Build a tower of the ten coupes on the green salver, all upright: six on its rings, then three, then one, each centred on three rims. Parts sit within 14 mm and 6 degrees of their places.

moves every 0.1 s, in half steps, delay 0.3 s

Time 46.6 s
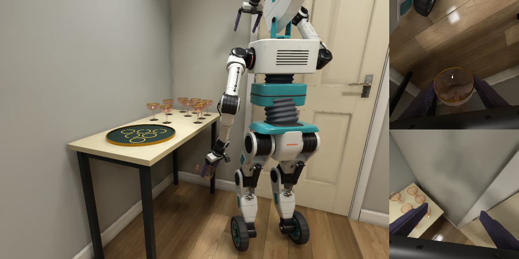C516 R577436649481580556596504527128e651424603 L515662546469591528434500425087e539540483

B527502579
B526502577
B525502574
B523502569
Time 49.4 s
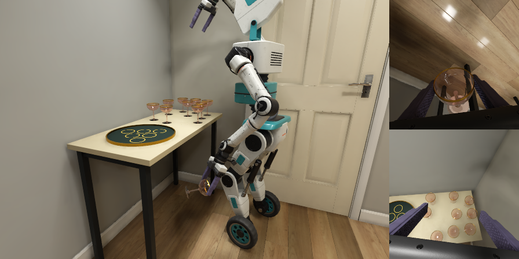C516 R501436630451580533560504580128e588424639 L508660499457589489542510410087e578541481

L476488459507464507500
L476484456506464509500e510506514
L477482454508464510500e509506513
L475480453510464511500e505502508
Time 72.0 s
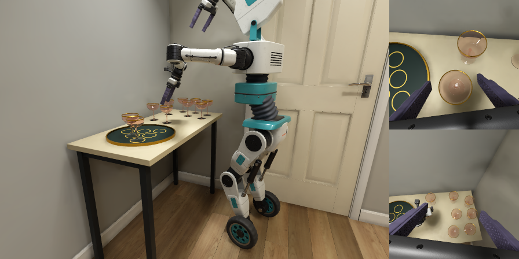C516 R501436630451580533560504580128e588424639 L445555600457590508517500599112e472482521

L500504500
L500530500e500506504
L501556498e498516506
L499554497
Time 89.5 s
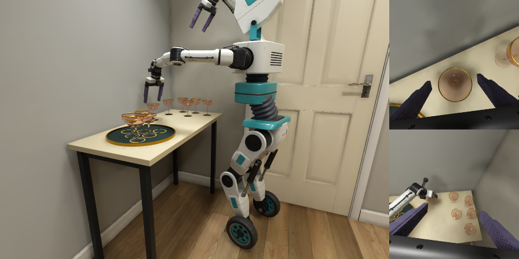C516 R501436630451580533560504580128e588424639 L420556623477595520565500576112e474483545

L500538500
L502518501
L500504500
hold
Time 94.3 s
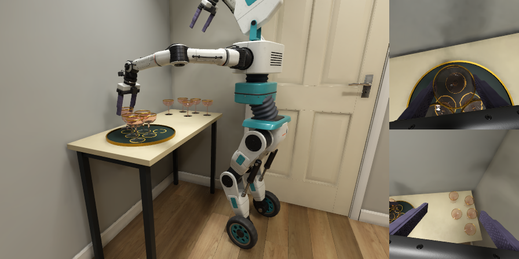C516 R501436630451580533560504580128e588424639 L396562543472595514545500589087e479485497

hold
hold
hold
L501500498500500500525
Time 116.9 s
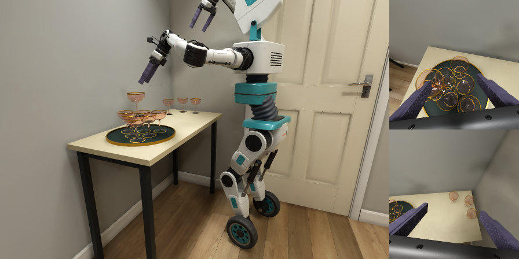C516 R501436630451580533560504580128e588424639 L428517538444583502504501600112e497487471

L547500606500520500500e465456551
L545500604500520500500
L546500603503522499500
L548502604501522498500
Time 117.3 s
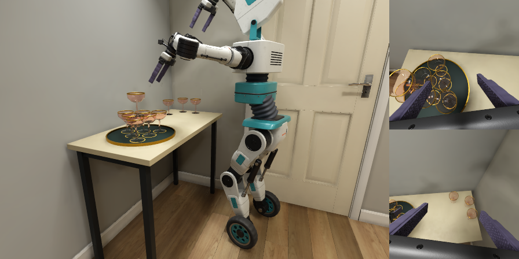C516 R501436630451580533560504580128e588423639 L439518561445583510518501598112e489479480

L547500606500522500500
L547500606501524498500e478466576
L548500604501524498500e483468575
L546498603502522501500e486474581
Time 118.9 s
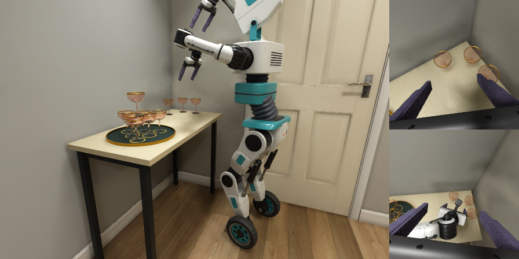C516 R501436630451580533560504580128e588424639 L481520653463583541574500567112e481460552

L538556586502514501500
L533572575502512501500
L525584561502508501500
L516590541502504501500e524546537
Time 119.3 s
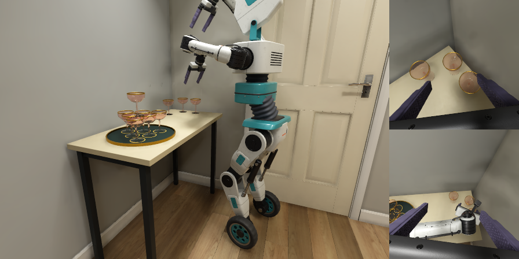C516 R501436630451580533560504580128e588423639 L492530676469583546582500557112e490468574

L509590523
L502572508500502500500
L499548502
L498524499
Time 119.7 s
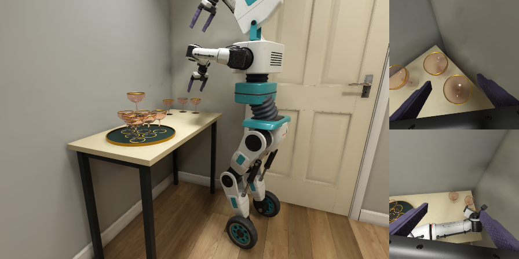C516 R501436630451580533560504580128e588424639 L497546686470583547584500554112e495476583

hold
hold
L500500500
L500504500
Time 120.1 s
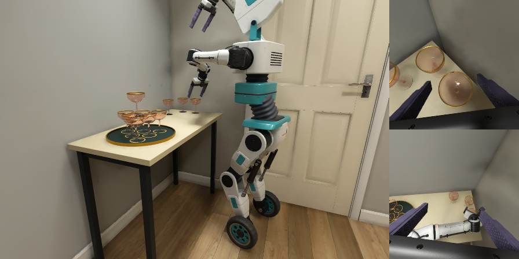C516 R501436630451580533560504580128e588424639 L497555686471583547585500553112e496483584

L500530500
L500554500502500501500
L502554501
L500538500e506514506
L500518500e503502502
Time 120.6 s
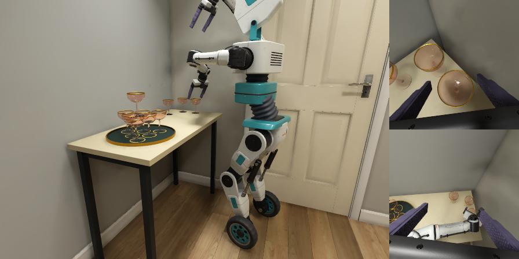C516 R501436630451580533560504580128e588424639 L497560686471583547585500553112e496484585

Le500502500
L500500500
hold
L500500500500500500472
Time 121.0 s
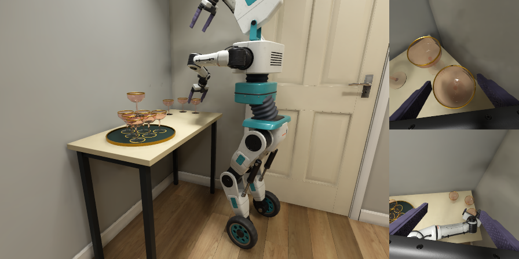C516 R501435630451580533560504580128e588423639 L497567687470583548585500553112e497488585

L500500500
hold
hold
hold
hold
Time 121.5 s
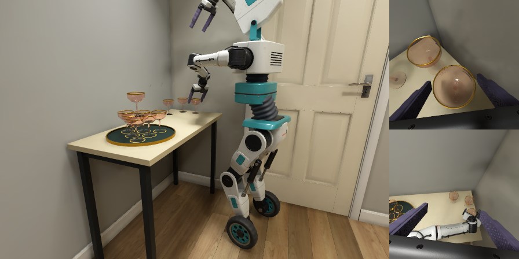C516 R501436630451580533560504580128e588423639 L497567687470583548585500553108e497489585

L500496500
L498472499
L498442496
L496418488
L492402479e477440469
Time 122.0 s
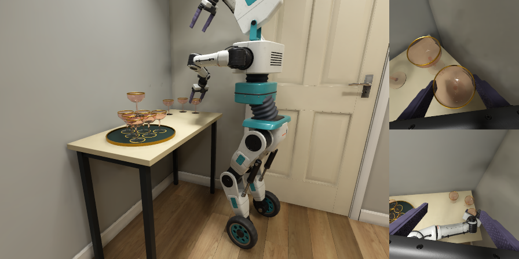C516 R501436630451580533560504580128e588423639 L497566687470583548585500553089e497488585

L483400463500502500500e470434457
L477408450500504500500e463444443
L471422434498506499500e457456430
L466436424498508499500e456462417
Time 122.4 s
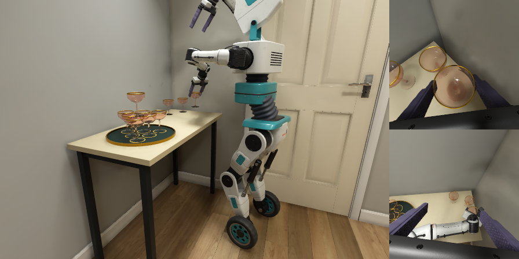C516 R501436630451580533560504580128e588424639 L495547683470583548585500552089e492476579

L463448417500510500500e456468405
L460460410500510500500
L460470406498510499500
L460480403498510499500
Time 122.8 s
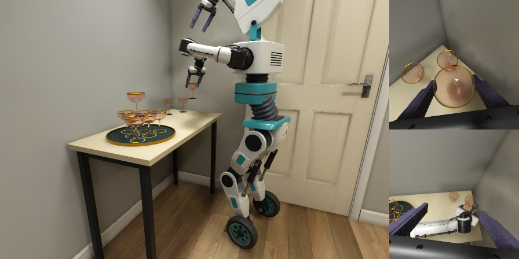C516 R501436630451580533560504580128e588424639 L489531668473583550588500548089e482467561

L458486402500512500500
L456490401500512500500e486510384
L456496401498512499500e495512388
L459500400498514499500e503522388
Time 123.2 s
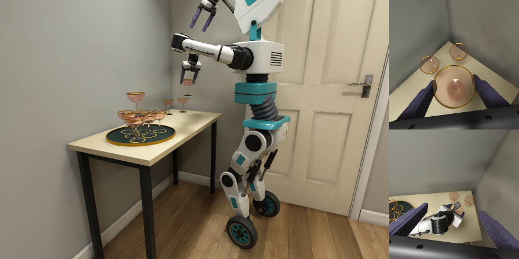C516 R501436630451580533560504580128e588424639 L480525647477583552591500541089e475468537

L459502400500514500500e512526389
L456502401500514500500e520526394
L458500402497514501500
L458500402497514501500
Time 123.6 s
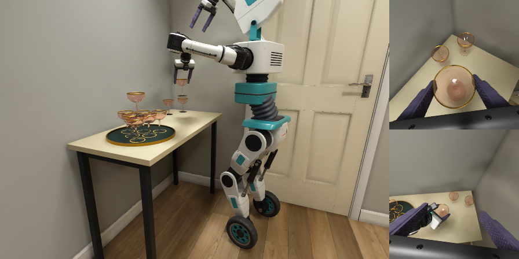C516 R501436630451580533560504580128e588424639 L472523628482582554595499532089e475470518

L458502402500512500500
L458500402500512500500
L459500400497514501500
L458500402497514501500
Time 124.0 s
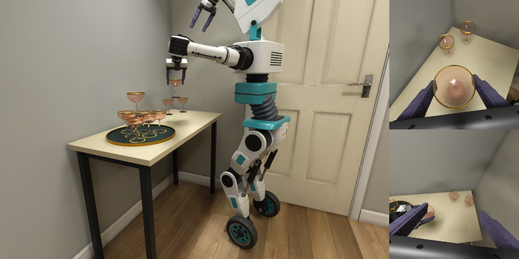C516 R501436630451580533560504580128e588423639 L461524604489583555598500520089e482478491

L458500402500512500500
L458500402500512500500
L458502402499512502500
L458502402499512502500
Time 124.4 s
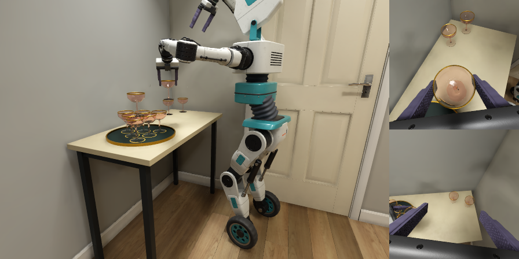C516 R501436630451580533560504580128e588423639 L453524585494583556599500512089e489482480

L458500402500510500500
L460502403500510500500
L461502409497508501500
L464504418497506501500
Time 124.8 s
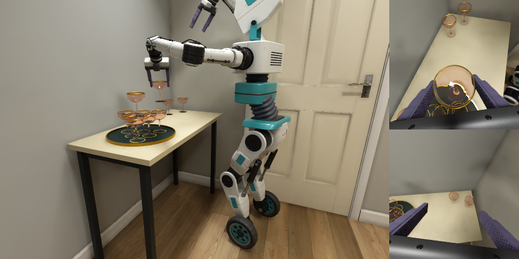C516 R501436630451580533560504580128e588423639 L444524563499582557600500502089e496486472

L477512447499504502500
L488520474
L496516491
hold
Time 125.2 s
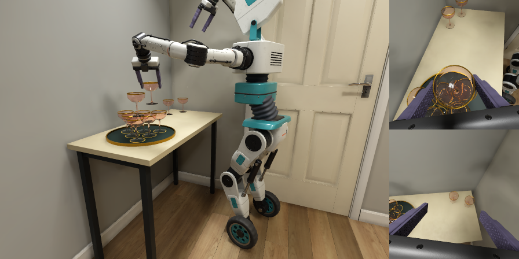C516 R501436630451580533560504580128e588423639 L435524543503583556600499496089e498486470

hold
hold
hold
L498516503
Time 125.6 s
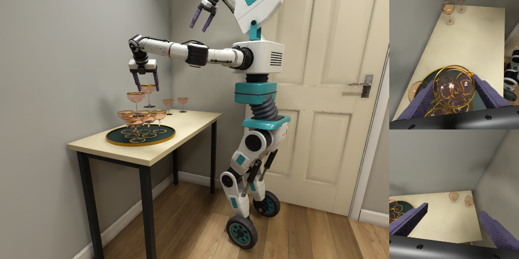C516 R501436630451580533560504580128e588423639 L434528539503583556600500495089e499487470

L497532505
L498534503
L500528500
L500518500
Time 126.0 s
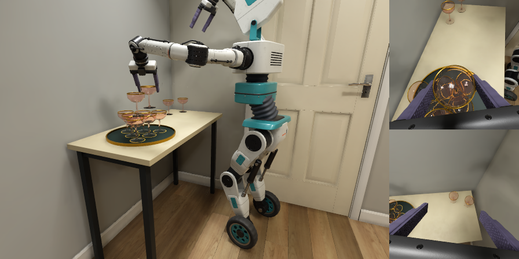C516 R501436630451580533560504580128e588423639 L433531540503583556600500495089e498487470

L500510500
hold
hold
hold
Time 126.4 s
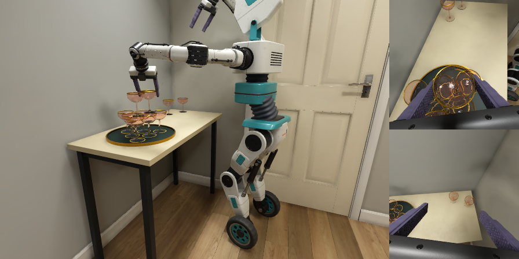C516 R501436630451580533560504580128e588423639 L433536540503583556600500495089e499487469

L500500500500500500524
hold
hold
hold
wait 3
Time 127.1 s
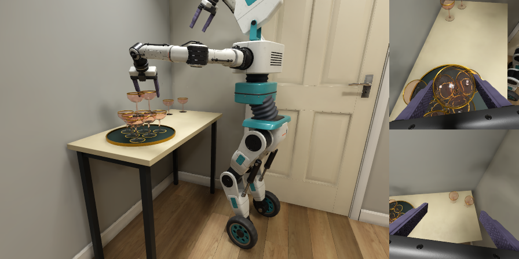C516 R501436630451580533560504580128e588423639 L433536540503583556600500495103e499487469

hold
L500474500
L500448507
L502442537500496500500
L504452571502492501500
L505470593502488501500
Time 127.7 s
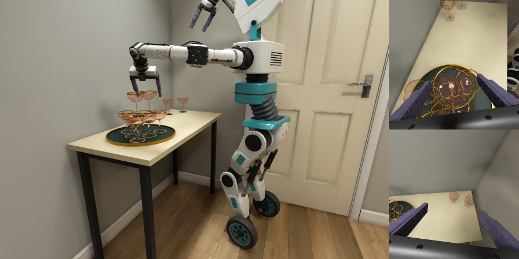C516 R501436630451580533560504580128e588423639 L433534540503583556600500495113e499487470

L505488603503484499500
L506498606504482500500
L507500604503482502500
L505498603503482502500
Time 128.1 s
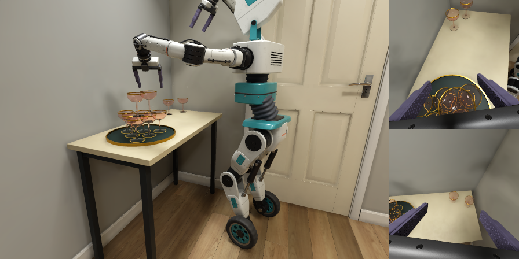C516 R501436630451580533560504580128e588423639 L434524553499582557600501501113e495485473

L504498605504480500500
L504500605504480500500e467486548
L505500603504478500500e466478557
L505498603503478502500e467484559
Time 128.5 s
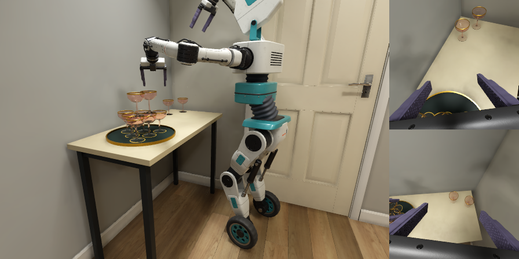C516 R501436630451580533560504580128e588423639 L435523579489581558599501517113e486484483

L504498602505478503500e467486571
L505500603506478502500
L504500602504478500500
L504502602504478500500
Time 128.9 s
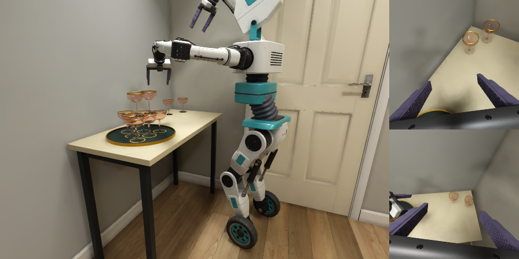C516 R501435630451580533560504580128e588423639 L437523603479579557595501533113e479480498

L505504603503478502500
L507508601503478502500
L505512600503478502500e497488602
L505518600503480502500
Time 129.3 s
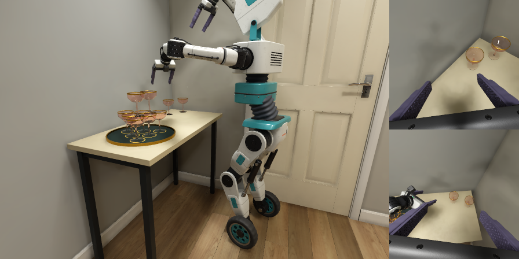C516 R501436630451580533560504580128e588424639 L438523623470578555589501546113e474477512

L506522599503482502500
L505536593504484500500
L503546588504486500500
L504560579503488502500
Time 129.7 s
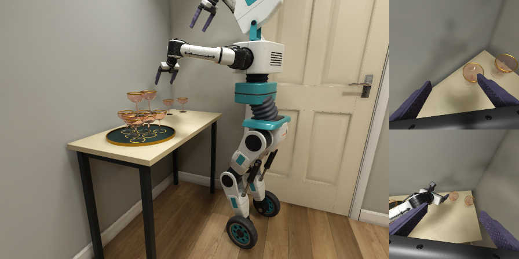C516 R501436630451580533560504580128e588424639 L439526645461576552580501560113e473475536

L504572569502490501500e530534579
L502582546502494501500e524538556
L500580526e517540537
L498564511500498500500
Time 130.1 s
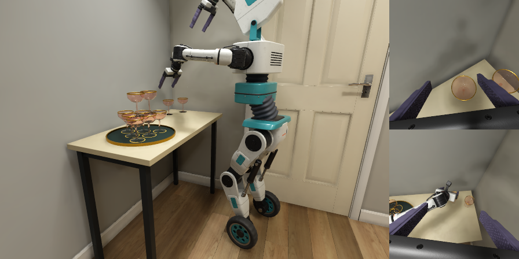C516 R501436630451580533560504580128e588424639 L441538667455575548573500569113e480482562

L499542502
L500522500
L498508499
hold
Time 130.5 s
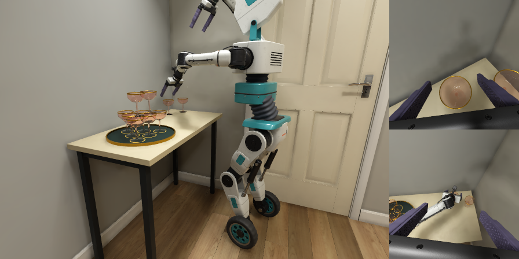C516 R501436630451580533560504580128e588423639 L441552673453575547571500571113e483488567

hold
L497530498502500501500
L495558497
L497558498
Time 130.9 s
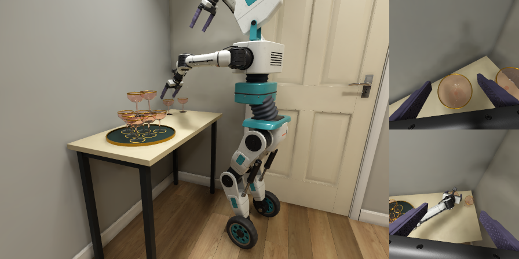C516 R501436630451580533560504580128e588423639 L441555673453575547571500571113e483490568

L499538502
L500520500
hold
hold
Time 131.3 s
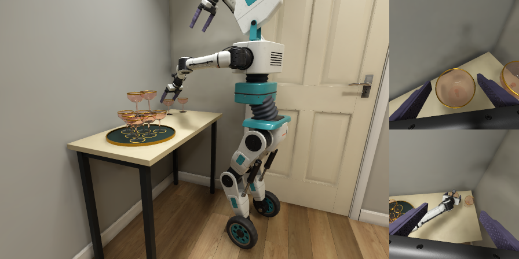C516 R501436630451580533560504580128e588423639 L440565672453574548571499571113e484496569

hold
L500500500500500500471
hold
hold
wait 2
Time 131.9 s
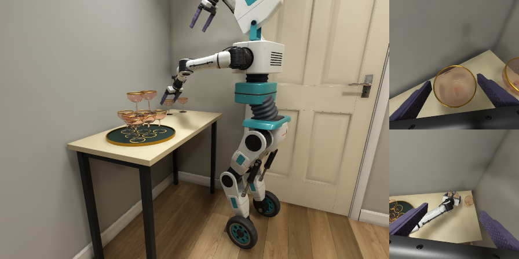C516 R501436630451580533560504580128e588423639 L440566672453574548571500571113e484497568

L500500500
L500486500
L500460500
L499428497e489454491
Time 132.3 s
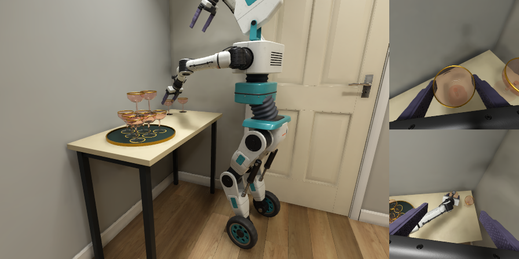C516 R501436630451580533560504580128e588423639 L440566672453574548571500571088e484497568

L499404494
L498396489500498500500
L496396481
L491396473
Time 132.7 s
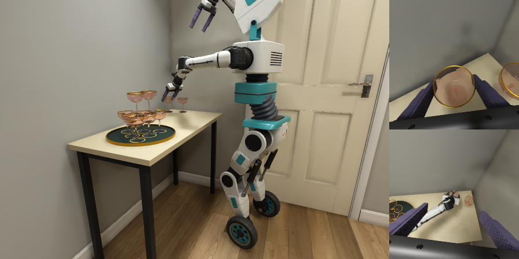C516 R501436630451580533560504580128e588423639 L440558672453574548571500571088e483492567

L491400466500498500500e489448462
L490406456e489448458
L486412444500496500500e488454452
L484420433500496500500
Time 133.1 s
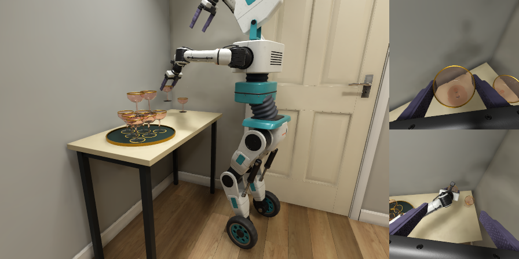C516 R501436630451580533560504580128e588423640 L439535668452574547570500571089e480481561

L482430424500494500500
L478440415500494500500
L477452409498494499500
L476462404500492500500e494486420
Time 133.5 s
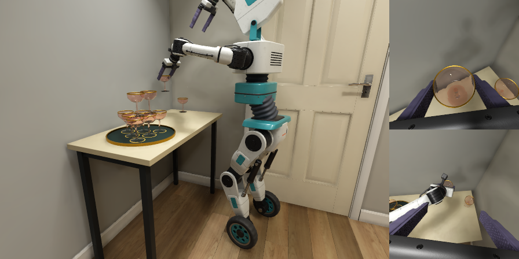C516 R501436630451580533560504580128e588423639 L436514654451574546568500573089e476469546

L474472400500490500500e498490418
L473482397498490499500e501502417
L473488397498492499500e504508419
L474492396500492500500e509510415
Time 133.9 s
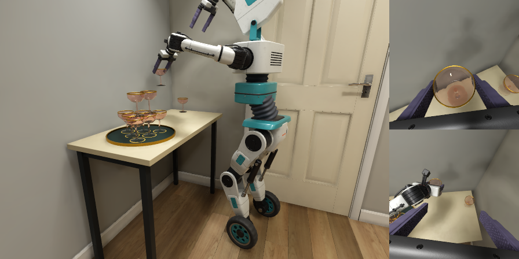C516 R501436630451580533560504580128e588423639 L431504636449574544565500576089e475467533

L474496396500490500500
L474500396500490500500
L474500396500490500500
L474498396500490500500
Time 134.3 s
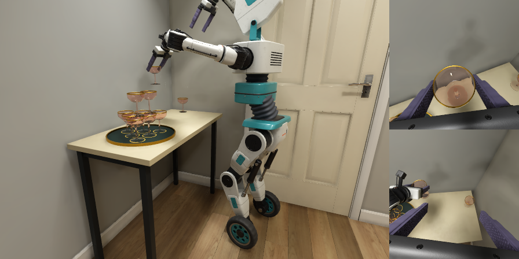C516 R501436630451580533560504580128e588423639 L425501613446574540560500580089e476468514

L476498397498490499500
L476498397498492499500
L476500397499492502500
L474500396499492502500
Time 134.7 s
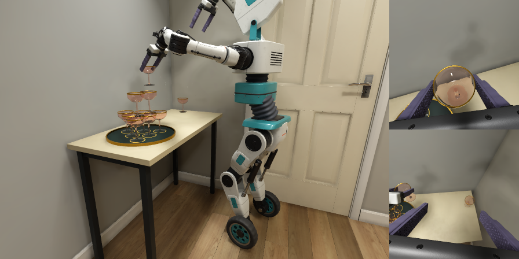C516 R501436630451580533560504580128e588423639 L419501587443574536553499585089e481475493

L474498396500492500500
L475502398500492500500
L475512398500492500500
L478532408500494500500
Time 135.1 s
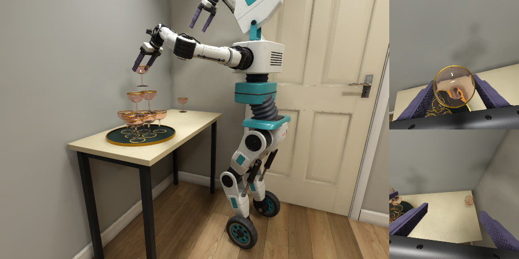C516 R501436630451580533560504580128e588423639 L414501567441574532548500588089e487479483

L482558424498494499500
L486578448
L493586474
Re501500498 L499574490e519518486
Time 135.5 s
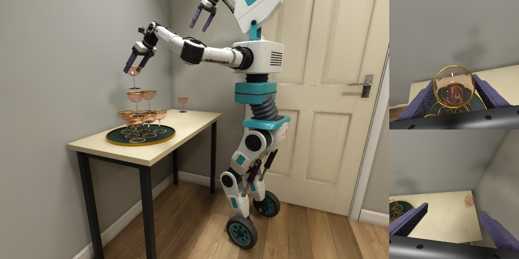C516 R501436630451580533560504580128e588423639 L408505545439574530544500590089e495484473

L502554497
L500528500
L501514498
hold
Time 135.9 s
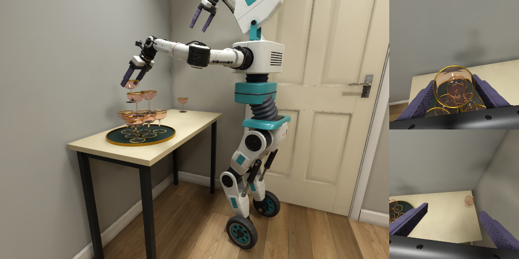C516 R501436630451580533560504580128e588423639 L406522537439574528542500591089e501488468

hold
hold
hold
L499516502
